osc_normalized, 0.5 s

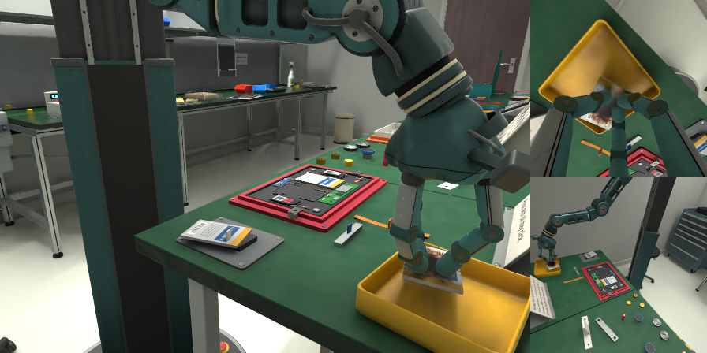R 494 318 862, 0 -1 -100, -69 -73 0, 7, tips 0 -20 153, 6 4 152, -7 4 152. Base. Camera 753 66 1054, -91 28 -31, 30 95 0

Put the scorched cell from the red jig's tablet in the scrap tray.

[0.000, 0.003, -0.193, 0.000, 0.000, 0.000, 0.81, 0.000, 0.000, 0.000, 0.000, 0.000, 0.000, 0.000, 0.000, 0.000, 0.000, 0.000, 0.000]
